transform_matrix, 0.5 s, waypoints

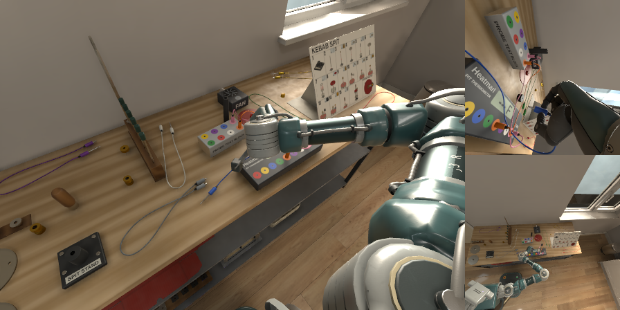R 469 -397 156, 2 -76 -65, 100 -3 6, 2, tips 18 34 107, 19 56 107, 7 45 62, -10 44 55, -22 42 50. Base. Camera 120 -44 595, 57 -33 -76, -51 -86 0
matrix: 0.066 0.998 0.022 0.469 0.646 -0.026 -0.763 -0.397 -0.761 0.064 -0.646 0.156; gripper: 0.002; thumb: 0.018 0.034 0.107; index: 0.019 0.056 0.107; middle: 0.007 0.045 0.062; ring: -0.010 0.044 0.055; little: -0.022 0.042 0.050
base: 0.000 0.000 0.000

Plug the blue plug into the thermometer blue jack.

matrix: 0.034 0.998 -0.053 0.429 0.591 -0.063 -0.804 -0.400 -0.806 -0.004 -0.592 0.094; gripper: 0.000; thumb: 0.019 0.041 0.103; index: 0.020 0.049 0.104; ring: -0.011 0.043 0.056
